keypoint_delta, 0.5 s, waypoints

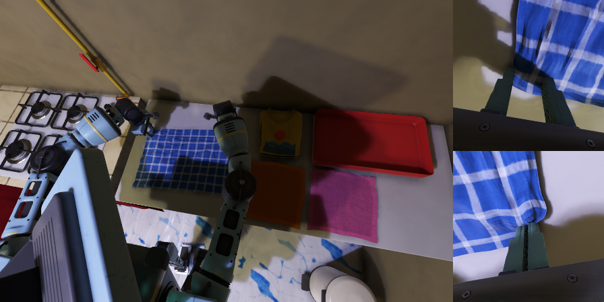R -83 884 419, 0 100 0, 11 0 99, 2. L -471 879 450, -1 100 0, -10 0 -99, 34. Base. Camera 898, -10 93 35, 99 11 0

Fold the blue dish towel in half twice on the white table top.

R500501500500499496501499505 L500507500 B500500500
